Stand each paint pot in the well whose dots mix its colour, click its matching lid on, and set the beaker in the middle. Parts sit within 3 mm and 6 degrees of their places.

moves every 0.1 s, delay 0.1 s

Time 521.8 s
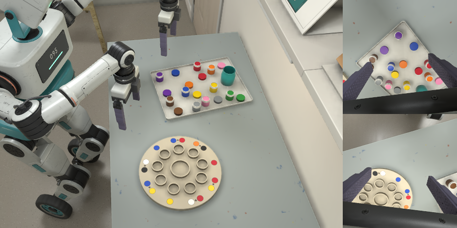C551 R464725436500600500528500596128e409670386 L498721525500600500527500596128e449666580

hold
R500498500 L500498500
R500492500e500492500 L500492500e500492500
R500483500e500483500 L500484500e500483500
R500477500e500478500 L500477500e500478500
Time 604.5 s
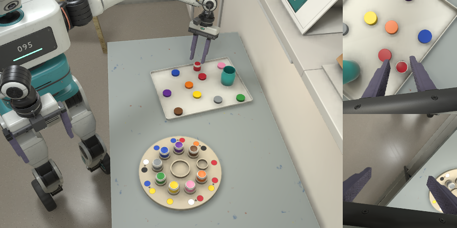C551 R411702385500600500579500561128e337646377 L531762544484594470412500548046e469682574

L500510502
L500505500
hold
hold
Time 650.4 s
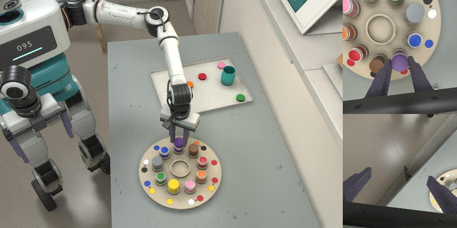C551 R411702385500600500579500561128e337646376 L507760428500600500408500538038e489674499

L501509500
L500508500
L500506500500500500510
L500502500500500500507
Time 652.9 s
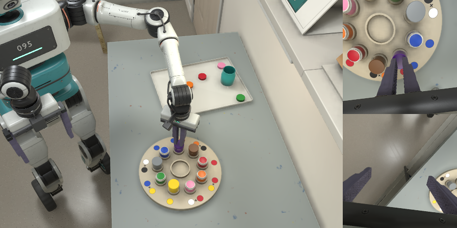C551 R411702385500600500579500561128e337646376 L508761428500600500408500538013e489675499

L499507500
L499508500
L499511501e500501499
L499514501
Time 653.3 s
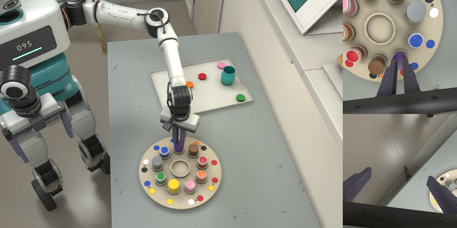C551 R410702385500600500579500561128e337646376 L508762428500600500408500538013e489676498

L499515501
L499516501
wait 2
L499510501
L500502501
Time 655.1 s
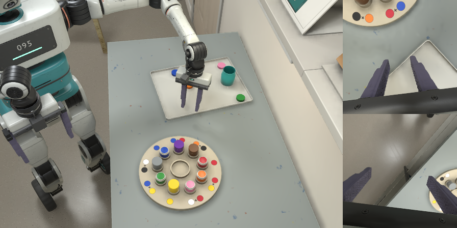C551 R411702385500600500579500561128e337646376 L520759473495599486406500535048e487675546

L514505552496499502500
L514505552496499501500
L514505551496498501500
L514505551496498502500
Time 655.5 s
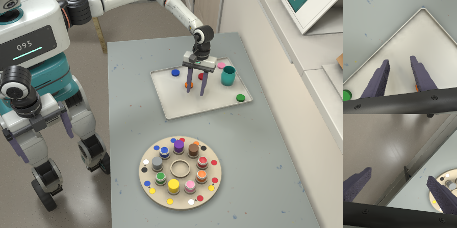C551 R411702385500600500579500561128e337646376 L527761496493597478405500532048e479677561

L514505551496499502500e488503515
L514506550496499501500e490504511
L513508547496498501500e494503506
L511511541496499501500
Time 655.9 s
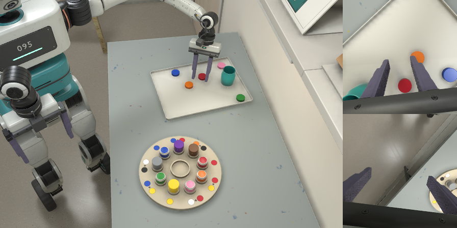C551 R411702385500600500579500561128e337646377 L534763521491595471404500530048e474678569

L507518527
L504522514499500500500
L502519505
L501512501
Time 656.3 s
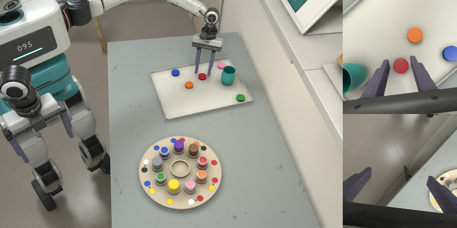C551 R411702385500600500579500561128e337646377 L537770531490594467404500529048e475679567

L500505500
L500502500
hold
hold
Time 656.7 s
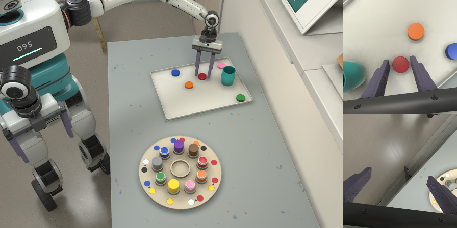C551 R411702385500600500579500561128e337646376 L537773531490594467404500529048e476679566

L499501500
L499503500
L499503500
L500502499
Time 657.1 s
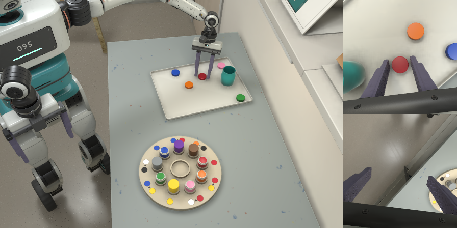C551 R411702385500600500579500561128e337646376 L537774532490594467404500529048e476679566

hold
L500501500
L500501500500499500485
L500500500
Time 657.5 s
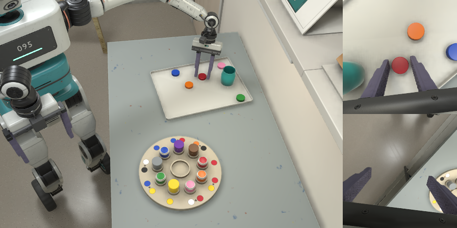C551 R411702385500600500579500561128e337646376 L537775531490594467404500529048e477679565

hold
hold
hold
hold
L500500500500500500493
L500500500500500500504
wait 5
L500494500
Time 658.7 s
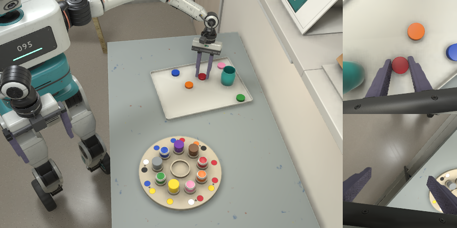C551 R411702385500600500579500561128e337646376 L537775531491594467404500528038e477679566

L500487499
L500479494
L500475486500498500500
L499480472500496500500
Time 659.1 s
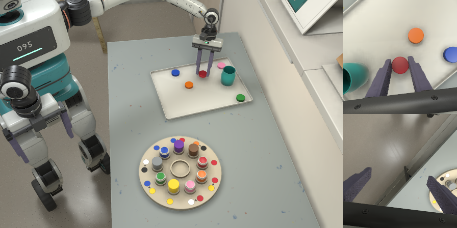C551 R411702385500600500579500561128e337646376 L537766528491594467404500527038e474678569

L498488460500494500500
L498493451500493500500
L498494447500492500500
L498495447500492500500
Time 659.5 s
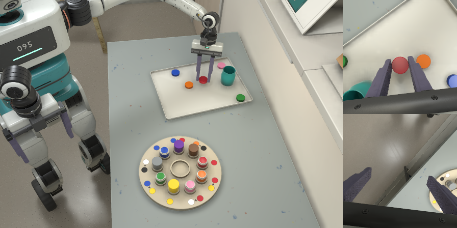C551 R411702385500600500579500561128e337646376 L536763511494594467402500518038e475678567

L498495447499492500500
L498494447499492500500e514497481
Re500498500 L498494447500492500500e515494476
L498494447500492500500e515494473
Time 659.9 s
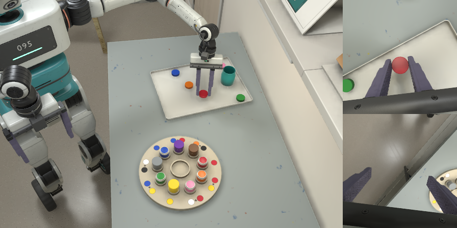C551 R411702385500600500579500561128e337646376 L534760485498594466400500505038e482677557

L499494447499492500500e514496471
L497495448500492500500e513495469
L498494448500492500500
L498494447499492500500
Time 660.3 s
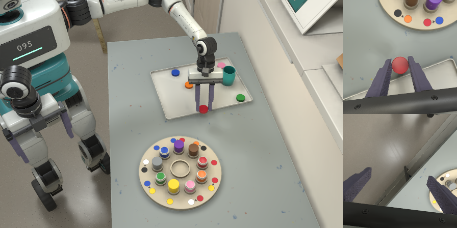C551 R411702385500600500579500561128e337646377 L533758464502594467400500494038e487675546

L498495447499492500500
L498495447500492499500
L498494447500492499500
L498494447500492500500
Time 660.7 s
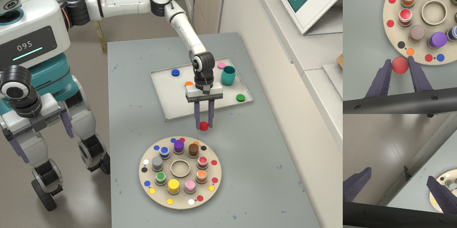C551 R411702385500600500579500561128e337646377 L532755441506594467402500482038e491674529

L499495449500492500500
L499496452499493499500
L499498457499494499500
L499504467500495499500
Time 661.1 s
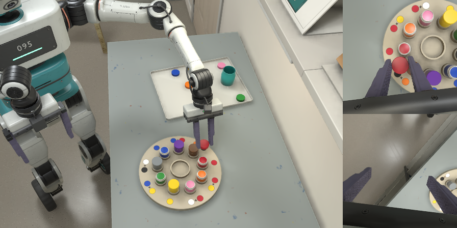C551 R411702385500600500579500561128e337646377 L531753419510594468404500471038e491673508

L499511478500496500500
L500513489
L500510496e499502495
hold
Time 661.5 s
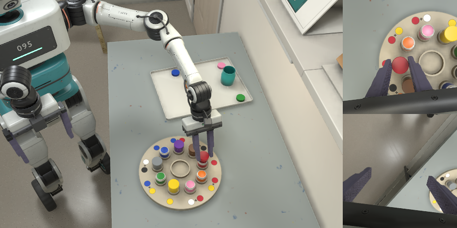C551 R411702385500600500579500561128e337646377 L530758410511594468406500467038e488676496

hold
hold
L501500500
hold
